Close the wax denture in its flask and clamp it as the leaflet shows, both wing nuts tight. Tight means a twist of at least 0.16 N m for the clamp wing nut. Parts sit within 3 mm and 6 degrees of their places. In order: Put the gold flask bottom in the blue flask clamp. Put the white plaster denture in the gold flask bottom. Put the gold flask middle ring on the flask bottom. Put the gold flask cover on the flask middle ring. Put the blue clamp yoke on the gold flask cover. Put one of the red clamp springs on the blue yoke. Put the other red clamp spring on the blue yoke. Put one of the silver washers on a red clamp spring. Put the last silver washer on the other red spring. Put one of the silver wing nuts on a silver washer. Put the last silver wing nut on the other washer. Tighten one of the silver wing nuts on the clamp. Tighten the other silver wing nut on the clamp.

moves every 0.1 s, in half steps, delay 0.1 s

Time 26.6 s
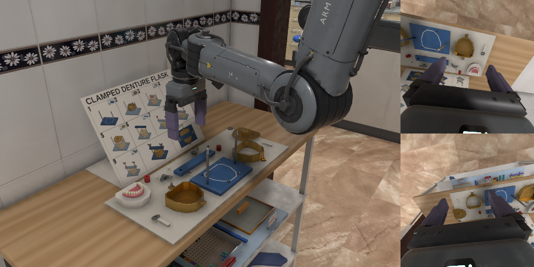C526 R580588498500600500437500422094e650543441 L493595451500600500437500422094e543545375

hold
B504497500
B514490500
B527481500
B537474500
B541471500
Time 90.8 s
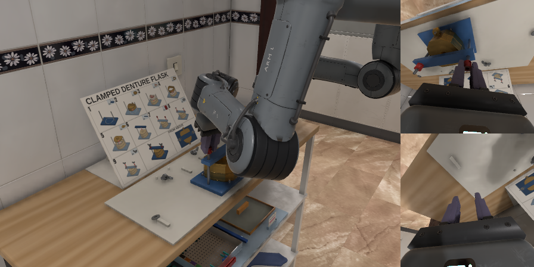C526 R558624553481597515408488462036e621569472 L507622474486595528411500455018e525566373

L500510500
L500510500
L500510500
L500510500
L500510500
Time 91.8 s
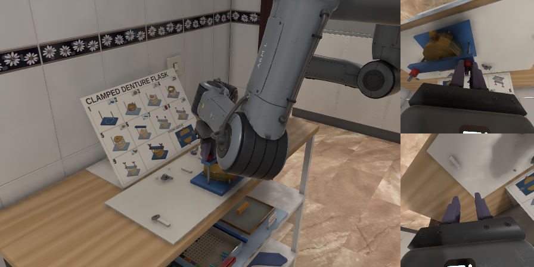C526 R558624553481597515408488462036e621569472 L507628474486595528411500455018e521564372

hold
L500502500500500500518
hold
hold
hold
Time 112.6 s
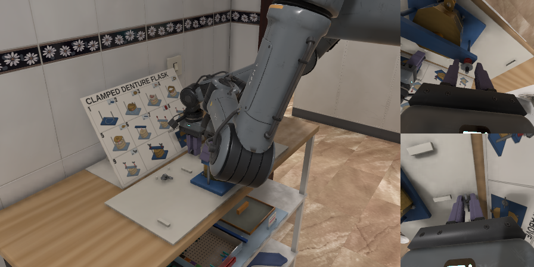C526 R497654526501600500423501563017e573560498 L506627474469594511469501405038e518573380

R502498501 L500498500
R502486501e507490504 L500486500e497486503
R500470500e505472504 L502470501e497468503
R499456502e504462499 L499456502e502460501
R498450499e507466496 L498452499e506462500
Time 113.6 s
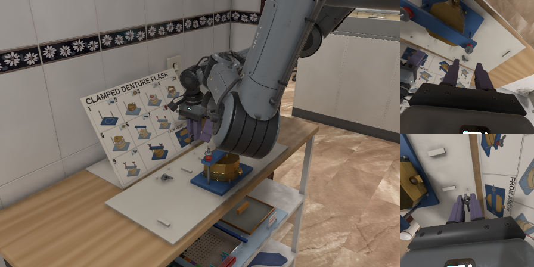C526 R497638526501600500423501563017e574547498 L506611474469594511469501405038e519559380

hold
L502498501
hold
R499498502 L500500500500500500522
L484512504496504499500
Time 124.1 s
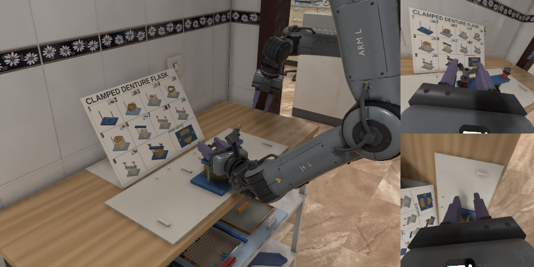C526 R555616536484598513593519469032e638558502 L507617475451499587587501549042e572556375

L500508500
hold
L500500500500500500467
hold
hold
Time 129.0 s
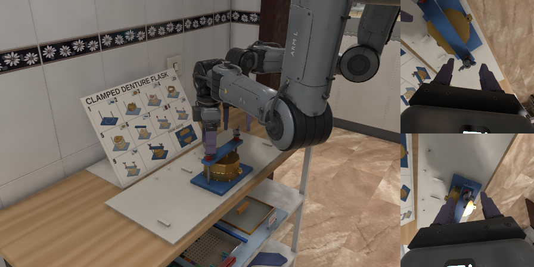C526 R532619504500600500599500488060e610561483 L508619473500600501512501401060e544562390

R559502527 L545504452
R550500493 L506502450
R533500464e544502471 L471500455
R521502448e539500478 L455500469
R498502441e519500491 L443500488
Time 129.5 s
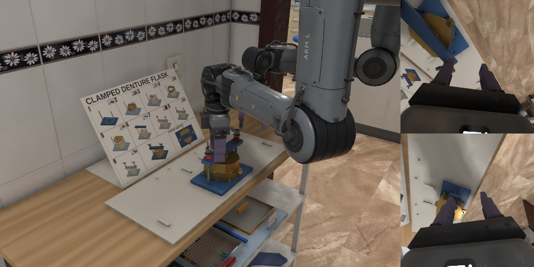C526 R545620505500600500599500488060e619561477 L512620461501600500512500401060e549561379

R472500444e497500503 L440500508
R456498471e475500514 L458498530
R456500502e464498519 L490498545
R465500530e464498519 L519500545
R477498552e470498517 L542498535
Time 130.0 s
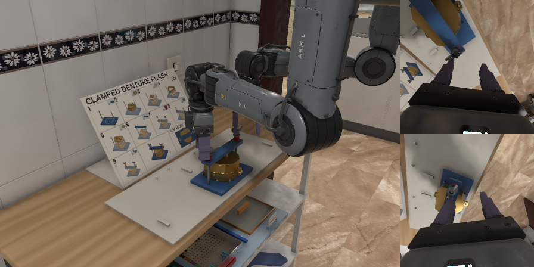C526 R537620497501600500599499488059e617561479 L503620466501600500512499401059e546562386

R502498559e487498509 L558500514
R528500556500500500500e506500502 L560500492
R542502526 L540502468
R544502498 L512502456
R535502470 L481502457498500499500
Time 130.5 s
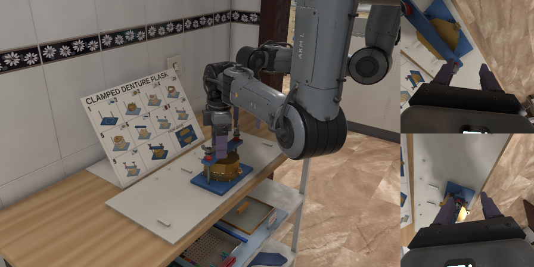C526 R541620509500600500599500488060e615561479 L515620466500600501512500401060e547561382

R521502448 L457502467
R494500440 L441500488
R474500445 L440500508
R458500472 L460498530
R456500502 L491498545
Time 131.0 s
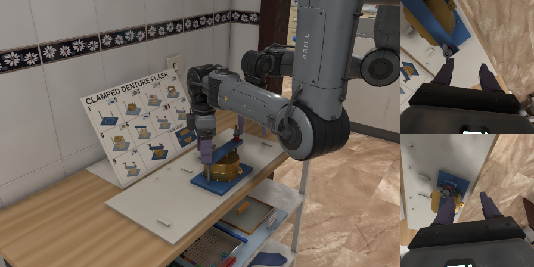C526 R541620496500600500599500488059e621561477 L503620462501600499512499401060e548561383

R464500532 L521498543
R479498552 L543498533
R504498559 L557500512
R529500554 L561502490
R542500526 L538502467
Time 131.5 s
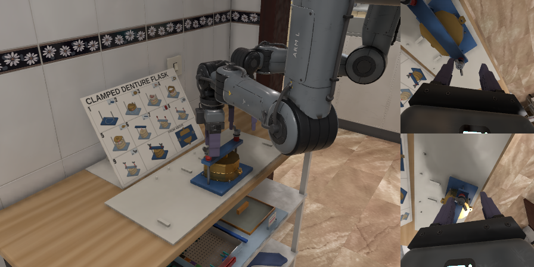C526 R537620507500600499599500489060e613561480 L512620469500600499512499401060e545562386

R545500496 L509500455
R534502468 L478502459
R519502445 L455502467
R494502440 L441500490
R471502446 L440500508
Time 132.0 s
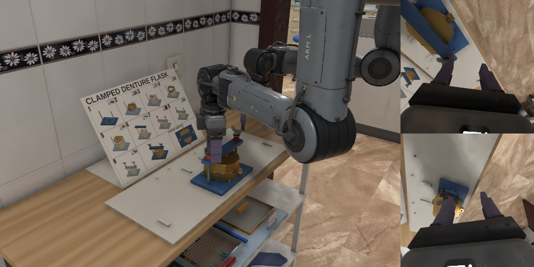C526 R545620501500600500599500488060e621561476 L509620461501600500512500401060e549561379

R456500477 L462498533
R457500507 L494500544
R466498532 L524500542
R481498553 L545498531
R506498560 L559498510
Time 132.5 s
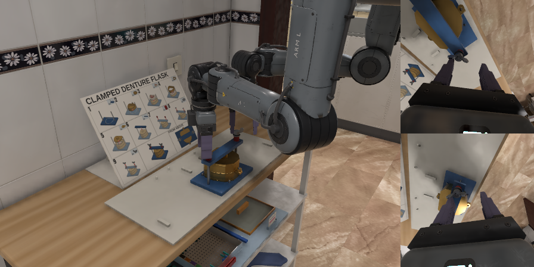C526 R535620500501600500599499489059e615561480 L506620468500600499513499401060e544562387

R531500552 L560500488
R542502520 L534502466
R541502493 L506502456
R532500465 L476502458
R519502445 L453502468
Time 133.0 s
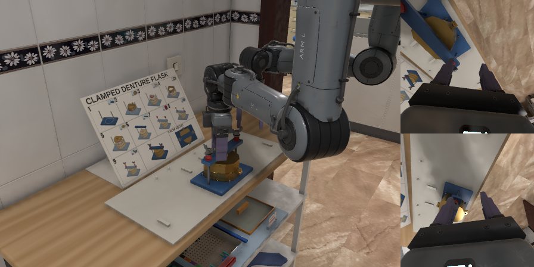C526 R543620507500600500599500488060e618561478 L514620463500600500512500401060e547561380

R491502442 L440500492
R470500450 L442500513
R456498477 L464498533
R457500507 L494498544
R466500534 L524498542
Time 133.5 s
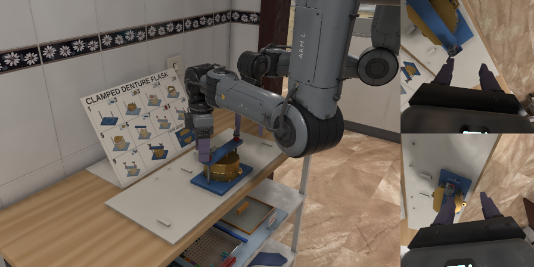C526 R539620496501600500599499488059e619561478 L503620465501600499512499401059e546562385

R481498555 L545498531
R508498560 L559500510
R529500552 L559502490
R524502525 L537502486
R503500503 L507500496
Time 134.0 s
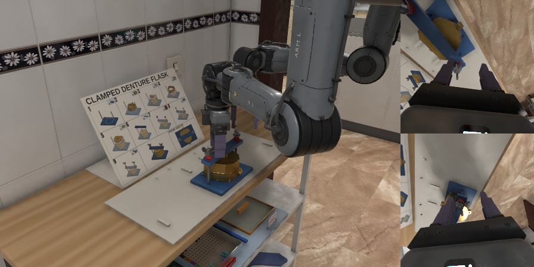C526 R538620508500600500599500488060e614561481 L514620469500600500512500401060e545562384

R470500479 L473500524
R448500463 L449500542
R459498474 L460498532
L487500511
R504502495
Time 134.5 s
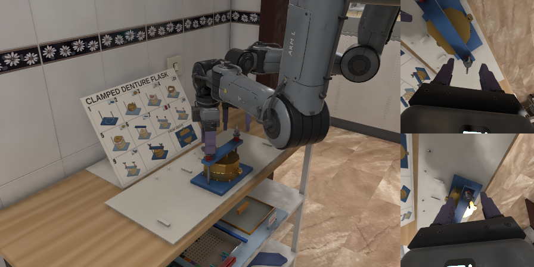C526 R531620504500600500599500488060e611561484 L507620474500600499512499401060e543562391

hold
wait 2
R500500500500500500495 L501500498500500500495
hold
L500500500
hold
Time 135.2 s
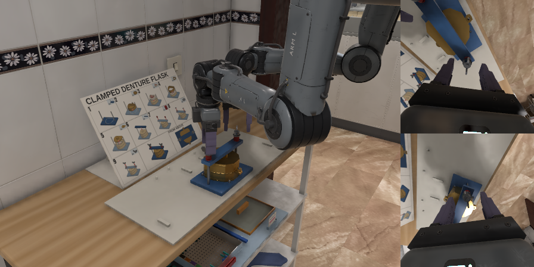C526 R531620503500600500599500488060e611561484 L508620474500600500512500401060e543562391

hold
R500500500500500500495 L500498500500500500495
hold
R500500500500500500495 L500500500500500500495
hold
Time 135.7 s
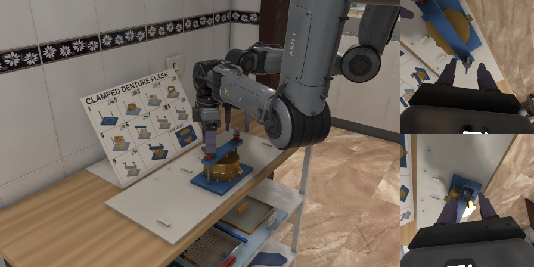C526 R531620503500600500599500488049e611561484 L508620474500600500512499401050e543562391

R500500500500500500495 L500500500500500500495
hold
R500500500500500500495 L500500500500500500495
hold
R500500500500500500495 L500500500500500500495
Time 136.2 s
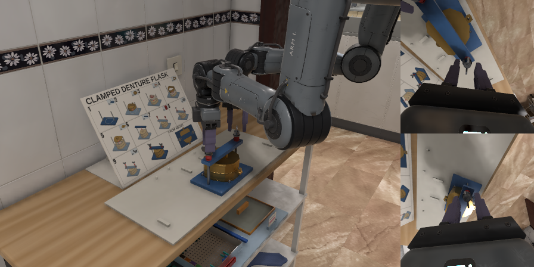C526 R531620503500600500599500488034e611561484 L508620474500600500512499401035e543562391

hold
R500500500500500500495 L500500500500500500495
hold
R500500500500500500495 L500500500500500500495
hold
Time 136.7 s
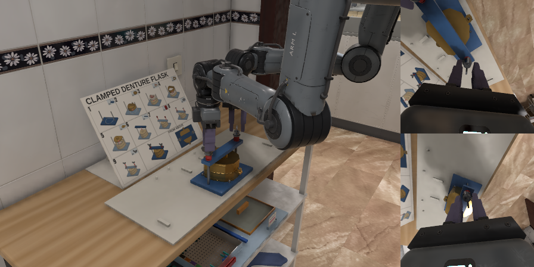C526 R531620503500600500599500488024e611561484 L508620474500600500512500401025e543562391

R500500500500500500495 L500500500500500500495
hold
R500500500500500500495 L500500500500500500495
hold
R500500500500500500497 L500500500500500500497
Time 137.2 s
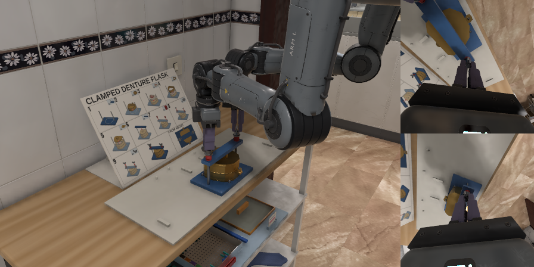C526 R531620503500600500599500488009e611561484 L508620474500600500512499401010e543562391

hold
R500500500500500500497 L500500500500500500497
hold
hold
R500500500500500500505 L500500500500500500505
hold
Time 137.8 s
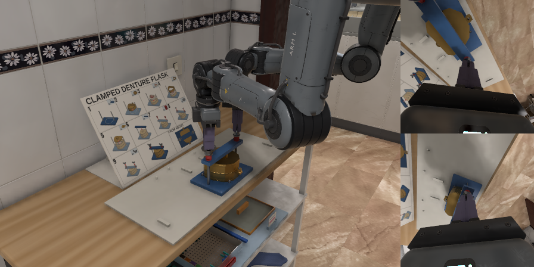C526 R531620503500600500599500488003e611561484 L508620474500600499512499401003e543562391

R500500500500502500500 L500500500500504500500
R500500500500512500500 L499500502502518501500
R500500500502524501500 L499500502502536501500
R500500500502532501500 L499500502502550501500
R500500500500536500500 L499500502500558500500
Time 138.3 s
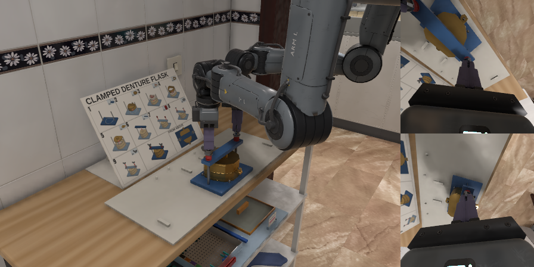C526 R531620503500600500597500476003e612561484 L508620474500600500494500400003e544562391

R500500500500538500500 L499500502500560500500
R500500500500538500500 L499500502502560501500
R500500500500536500500 L499500502502556501505
R500500500500532500500 L500500500500554500505
R500500500500526500500 L500500500500548500505
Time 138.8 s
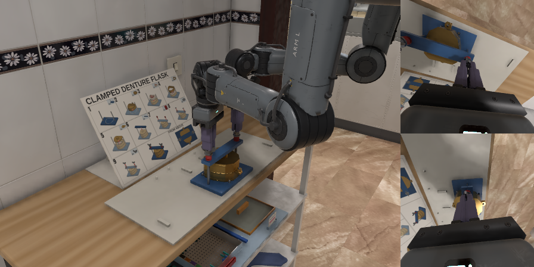C526 R531620503500600500584500445003e614561483 L508620474500600500447500415010e544562391

R500500500500522500500 L502500501500540500505
R500500500500516500500 L502500501500532500505
R500500500500510500500 L502500501500522500505
L500500500500516500505
hold
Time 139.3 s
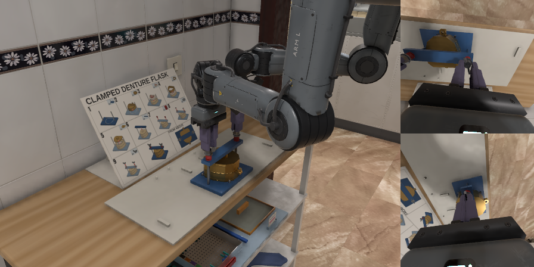C526 R531620503500600500576500435004e615561483 L508620474500600500429500429017e545562391

L499500502500508500505
hold
R500500500500504500520 L500500500500506500518
hold
L500500500
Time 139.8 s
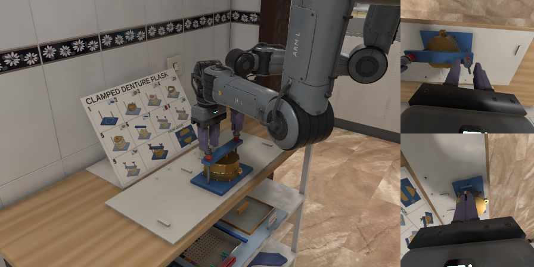C526 R531620503500600500576500435004e615561483 L508620474500600500428500431036e544562391

hold
hold
hold
hold
hold
R507474506501500502536 L488466482503500503524
